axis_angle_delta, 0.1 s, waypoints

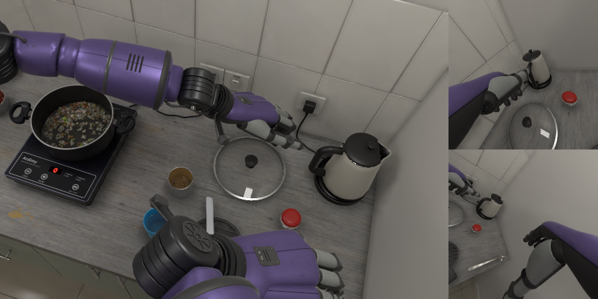R 640 81 402, 5 -22 -97, 99 -14 8, 168, tips 26 -19 216, 37 182 218, 7 183 219, -22 184 213, -49 181 180. L 870 473 165, 4 -21 -98, -100 -1 -4, 0, tips 113 -167 140, 40 -140 183, 8 -147 195, -23 -137 185, -55 -120 159. Camera 424 -6 1214, 29 43 -85, 88 -46 7

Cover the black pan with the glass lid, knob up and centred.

right position: 0.1 0.0 -0.1; rotation: -0.98 -0.18 -0.08 0.1; thumb: 0.0 0.0 0.0; index: 0.0 0.0 0.0; middle: 0.0 0.0 0.0; ring: 0.0 0.0 0.0; little: 0.0 0.0 0.0
left position: -1.8 -0.9 -0.6; rotation: 0.91 0.14 -0.40 13.1; thumb: 0.1 0.0 0.0; index: 0.0 0.0 0.0; middle: 0.0 0.0 0.0; ring: 0.0 -0.1 0.0; little: 0.0 0.0 0.0
